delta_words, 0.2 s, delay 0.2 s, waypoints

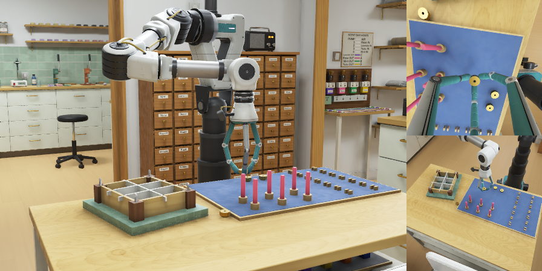R 118 317 1321, 0 100 0, -7 0 100, 22, tips 0 -16 199, 15 9 199, -15 9 199. Base. Camera 1145, 0 16 99, 100 0 0

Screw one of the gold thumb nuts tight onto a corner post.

R left 1 up 2 cw 1 close 15t500513496i483490494m517490493 B500500500
